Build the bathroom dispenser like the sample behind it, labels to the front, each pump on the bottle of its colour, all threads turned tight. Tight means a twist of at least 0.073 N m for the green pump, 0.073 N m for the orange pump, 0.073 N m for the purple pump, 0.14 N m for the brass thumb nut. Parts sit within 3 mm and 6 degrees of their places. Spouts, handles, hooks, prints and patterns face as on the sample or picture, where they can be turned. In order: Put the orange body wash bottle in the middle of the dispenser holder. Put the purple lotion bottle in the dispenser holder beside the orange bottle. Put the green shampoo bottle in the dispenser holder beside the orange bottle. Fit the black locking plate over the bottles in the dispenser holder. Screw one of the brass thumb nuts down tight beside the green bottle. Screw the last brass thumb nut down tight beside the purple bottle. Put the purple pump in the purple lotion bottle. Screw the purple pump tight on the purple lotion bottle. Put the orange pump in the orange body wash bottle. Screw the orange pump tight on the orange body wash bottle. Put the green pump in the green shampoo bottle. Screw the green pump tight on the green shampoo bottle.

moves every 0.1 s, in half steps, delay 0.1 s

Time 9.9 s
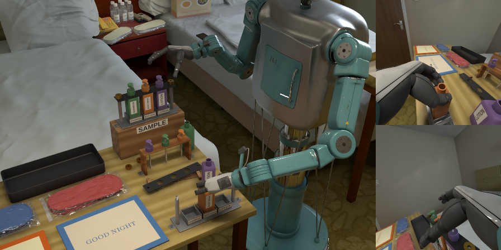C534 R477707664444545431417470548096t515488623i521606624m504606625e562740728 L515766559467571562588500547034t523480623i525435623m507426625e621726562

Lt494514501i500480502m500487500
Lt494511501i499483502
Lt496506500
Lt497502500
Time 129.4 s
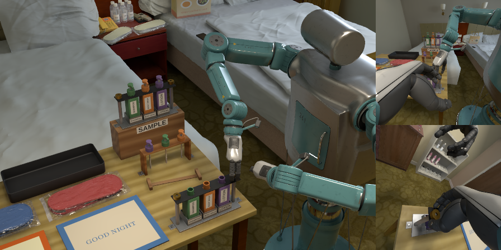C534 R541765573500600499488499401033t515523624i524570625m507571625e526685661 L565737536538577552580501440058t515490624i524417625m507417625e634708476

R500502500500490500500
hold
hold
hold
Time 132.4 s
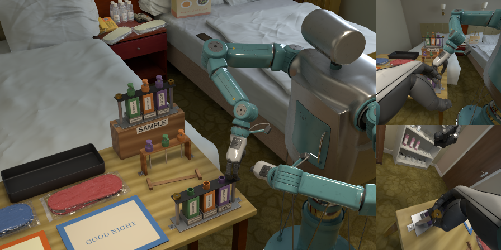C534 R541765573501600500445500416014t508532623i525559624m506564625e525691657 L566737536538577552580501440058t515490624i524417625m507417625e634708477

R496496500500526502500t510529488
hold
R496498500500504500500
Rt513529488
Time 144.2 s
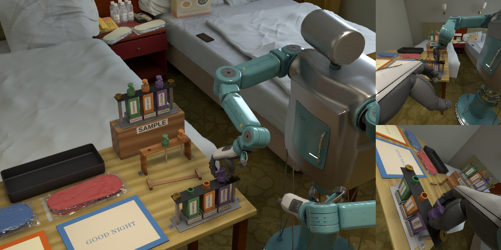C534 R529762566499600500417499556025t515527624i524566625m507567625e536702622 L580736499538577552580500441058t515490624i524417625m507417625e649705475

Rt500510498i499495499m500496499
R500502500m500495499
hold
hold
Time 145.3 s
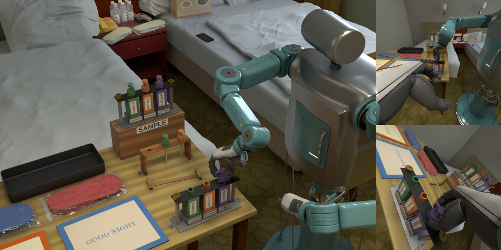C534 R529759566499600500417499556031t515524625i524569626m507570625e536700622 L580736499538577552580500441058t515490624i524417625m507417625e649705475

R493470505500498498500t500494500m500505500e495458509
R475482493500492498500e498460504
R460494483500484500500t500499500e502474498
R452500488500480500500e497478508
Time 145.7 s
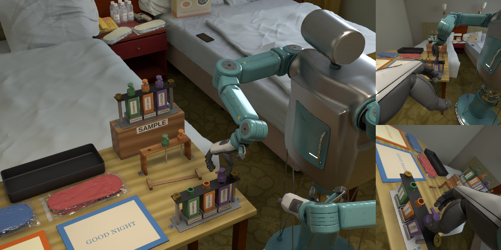C534 R524755565499600500414499551042t515518625i524575626m507575625e535693623 L580736499538577552580500441058t515490624i524417625m507417625e649705475

R452500504500480500500e489484524
R461500525500480500500e479488543
R474500537500480500500e476492549
R495502543500480500500e476492553
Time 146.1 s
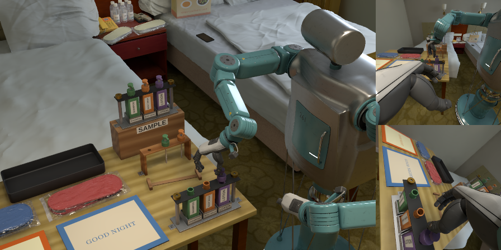C534 R516755569500600500407500538043t515518625i524575626m507575625e532690630 L580737499538577552580500441058t515490624i524417625m507417625e649705475

R515502538500482500500e482488549
R533502526500482500500
R544500511500480500500
R547500488500480500500
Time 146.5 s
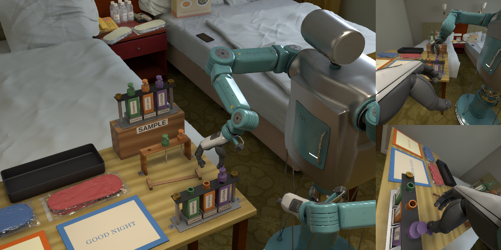C534 R522755575499600500403499525042t515519625i524575626m507575625e529689637 L580736499538577552580500441058t515490624i524417625m507417625e649705475

R541500469500480500500
R524502453500480500500
R506502447500480500500
R484500452500482500500
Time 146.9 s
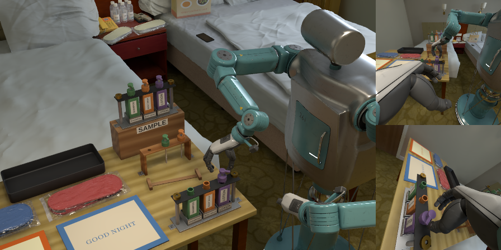C534 R527755568499600500401499512042t515519625i524575626m507575625e531689633 L581736499538577552580500441058t515490624i524417625m507417625e649705475

R467500462500482500500
R455502479500480500500
R451502498500480500500
R458500519500480500500t501500499
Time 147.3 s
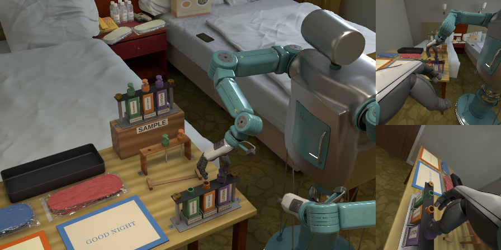C534 R519756561499600500400499496042t515518625i524575626m507575625e531690632 L580736499538577552580500441058t515490624i524417625m507417625e649705475

R472500534500480500500
R495502543500480500500
R513502541498480500500
R532502530500480500500
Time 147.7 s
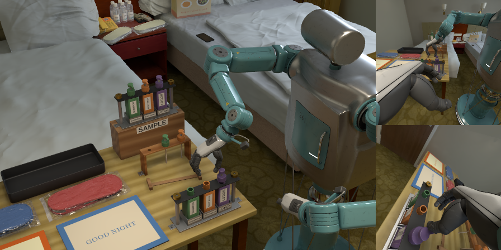C534 R517756568499600500401499484042t516518624i524575626m507575625e528689641 L580736499538577552580500441058t515490624i524417625m507417625e649705475

R540500515500482500500t499500501
R535500504500488500500t499499501
R522500497500492500500
hold
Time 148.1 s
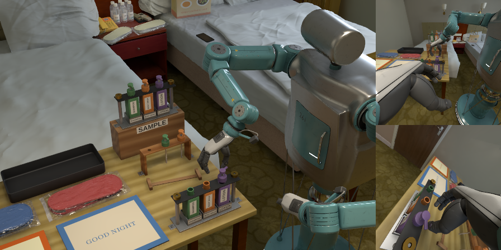C534 R524756571499600499404499473042t515518624i524575626m507575625e527689646 L581736499538577552580500441058t515490624i524417625m507417625e649705475

R504502498
hold
hold
hold
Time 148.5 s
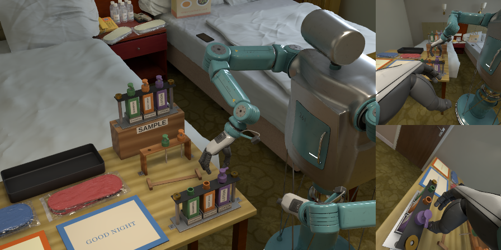C534 R524756570499600500404499472042t515518625i524575626m507575625e527689645 L580736499538577552580500441058t515490624i524417625m507417625e649705475

R502500498
R505500495
R509500495500498500500
R511500493
R511500491
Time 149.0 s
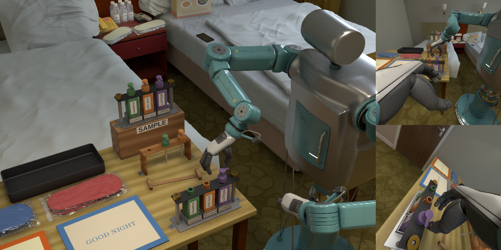C534 R525756570499600500404499471042t515518625i524575626m507575625e527689644 L580736499538577552580500441058t515490624i524417625m507417625e649705475

R509500491
R507500491
R505500489
R505500489t501501500e505494487
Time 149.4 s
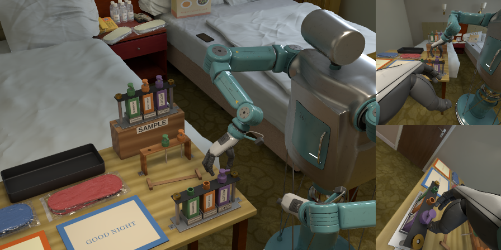C534 R527756568499600500404499471043t515518625i524575626m507575625e528689642 L580736499538577552580500441058t515490624i524417625m507417625e649705475

R505500487
R503498488
R501500488
R499500488
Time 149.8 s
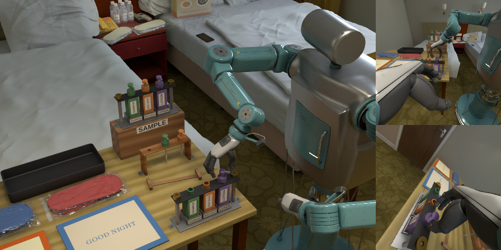C534 R528756565499600500404499471042t515518625i524575626m507575625e528689639 L581736499538577552580500441058t515490624i524417625m507417625e649705475

R499500488
R499500488
R497500488
R495500489
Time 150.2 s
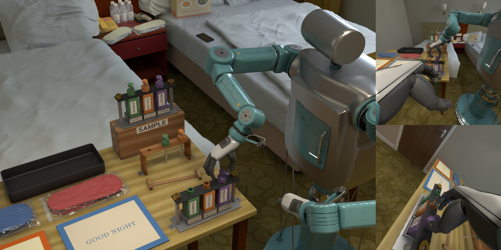C534 R527756563499600500404499471042t515518625i524575626m507575625e529689638 L580736499538577552580500441058t515490624i524417625m507417625e649705475

R495500489t500500499
R493500491
R491500491
R491500493
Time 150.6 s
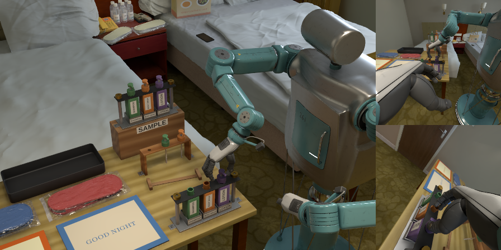C534 R526756561499600500404499471042t515518624i524575626m507575625e529690636 L580736499538577552580500441058t515490624i524417625m507417625e649705475

R491500493t500500501
R489500495
R489500495
R488500497t501501500
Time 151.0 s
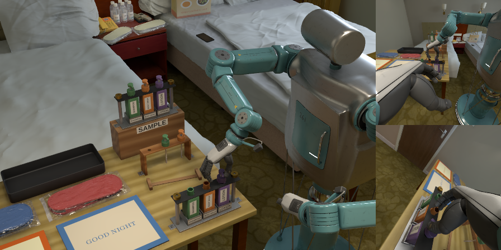C534 R524756559499600500404499471043t515517625i524575626m507575625e529690636 L581736499538577552580500441058t515490624i524417625m507417625e649705475

R488500497
R488500499t501502500
R488500499t500502500
R486500502
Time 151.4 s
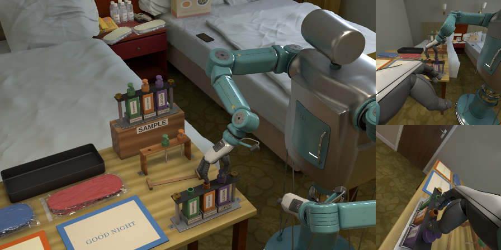C534 R522756559499600500404499471042t516518625i524575626m507575625e529690636 L580736499538577552580500441058t515490624i524417625m507417625e649705475

R486500504
R489500505
R491500505
R491500505t499500500
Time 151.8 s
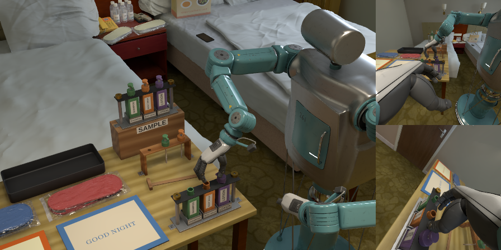C534 R519756560499600500404499471042t516519625i524575626m507575625e529691638 L580736499538577552580500441058t515490624i524417625m507417625e649705475

R489500507
R489500509t498501499
R491500511
R493500511
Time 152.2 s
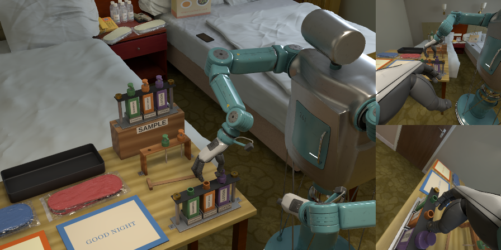C534 R517756561499600499404499471043t516518624i524575626m507575625e528691639 L581736499538577552580500441058t515490624i524417625m507417625e649705475

R494498513e497494510
R494498513t497501500e497490512
R494498515t496501500
R500500500t493502500
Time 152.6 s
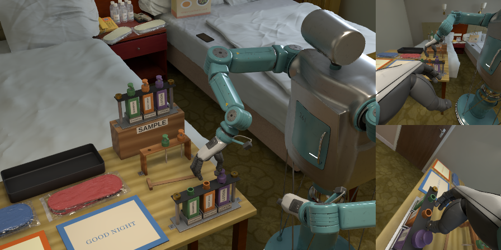C534 R517756563499600499404499471043t519518624i524575626m507575625e528690641 L581737499538577552580500441058t515490624i524417625m507417625e649705475

R500500496t491502500
Rt491502499
Rt492502499
Rt492502499
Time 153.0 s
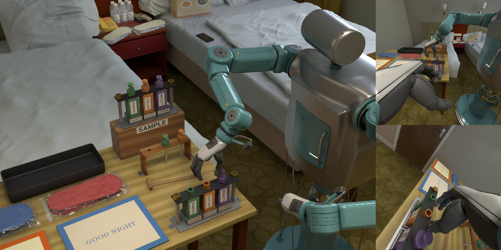C534 R517756562499600499404499471042t517518624i524575626m507575625e528690640 L581736499538577552580500441058t515490624i524417625m507417625e649705475

hold
R497500504t492502499
R495498505502500498500t492502499
Rt491502499
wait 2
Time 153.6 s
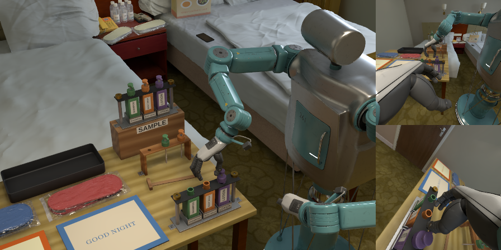C534 R517756562500600500404500472043t517518624i524575626m507575625e528690640 L581737499538577552580500441058t515490624i524417625m507417625e649705475

hold
R500496500t490503499
R503490496502500500500
R498480502
R492472517
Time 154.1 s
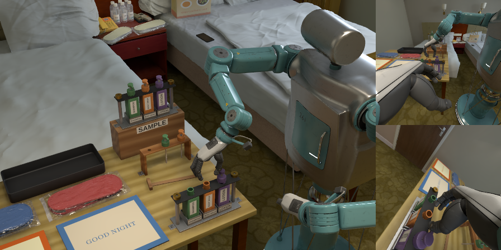C534 R517755561500600500404500472040t513520624i524575626m507575625e528690639 L580737499538577552580500441058t515490624i524417625m507417625e649705475

R494482535t494500500
R501496542t499498500
R506516530t506498501
R503526512t507498501
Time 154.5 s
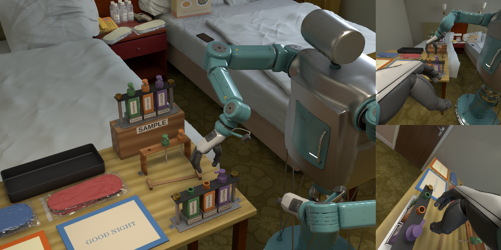C534 R516753568500600500404500472041t510519624i524575626m507575625e527688646 L580736500538577552580500441058t515490624i524417625m507417625e648705475

R496522486
R492508465
R505502455t501500500
R523500457
